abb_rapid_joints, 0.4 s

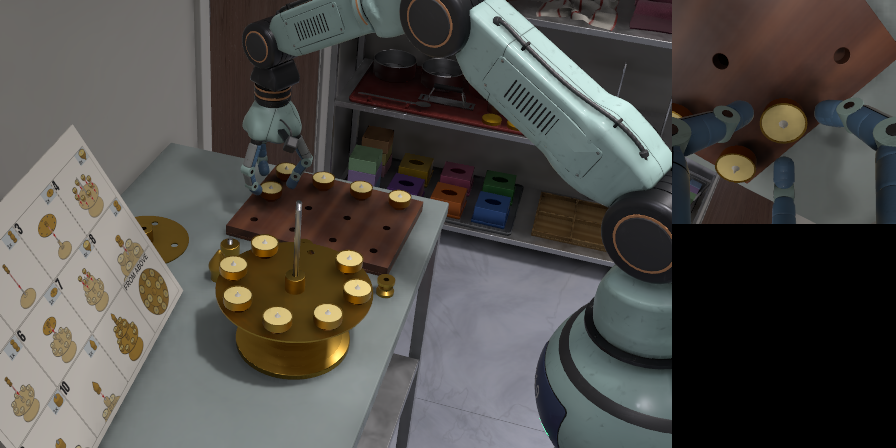R joints 38 50 66 6 59 -35, 483 -397 60, 0 0 -100, 99 -11 0, 53, tips 0 -34 146, 30 17 146, -30 17 146. Torso joints 279. Base. Camera 394 942 901, -2 -82 -57, -100 -2 6
MoveAbsJ [38.5,50.2,65.6,5.5,58.6,-34.7], vmax, fine, tool0;
g_MoveTo 52.7;
Set_thumb [0.0,-34.3,146.5];
Set_index [30.1,17.1,146.3];
Set_middle [-29.5,17.1,146.3];
Set_torso [279.1];
Set_base [0.0,0.0,0.0];

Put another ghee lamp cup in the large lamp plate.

MoveAbsJ [38.4,51.6,65.8,5.6,57.0,-34.9], vmax, fine, tool0;
g_MoveTo 39.8;
Set_thumb [0.0,-28.5,146.3];
Set_index [24.3,14.3,146.3];
Set_middle [-23.7,14.0,146.3];
